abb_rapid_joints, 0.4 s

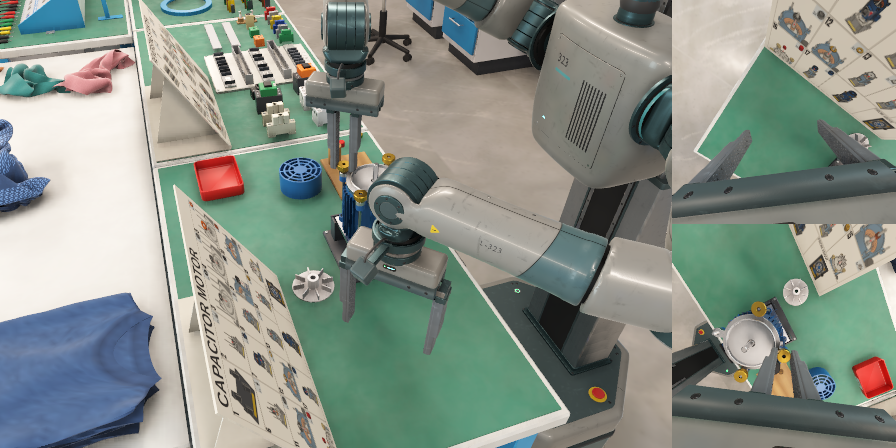R joints 117 20 -107 97 114 -80 17, 587 -44 1022, 0 1 -100, 81 -58 0, 24. L joints 97 47 -91 97 95 -93 -85, 631 292 949, 1 0 -100, 71 -71 1, 122. Torso joints 635. Base. Camera 878 769 1621, -24 -71 -66, -95 32 0
T_ROB_R: MoveAbsJ [116.5,19.6,-107.1,96.6,114.1,-79.9,16.8], vmax, fine, tool0;
T_ROB_R: g_MoveTo 23.7;
T_ROB_L: MoveAbsJ [96.8,46.8,-90.8,97.0,94.8,-93.1,-84.8], vmax, fine, tool0;
T_ROB_L: g_MoveTo 121.5;
Set_torso [635.1];
Set_base [0.0,0.0,0.0];

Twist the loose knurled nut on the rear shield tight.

T_ROB_R: MoveAbsJ [123.4,17.0,-117.1,96.6,121.2,-72.5,79.7], vmax, fine, tool0;
T_ROB_R: g_MoveTo 18.9;
Set_base [-0.1,0.1,0.0];
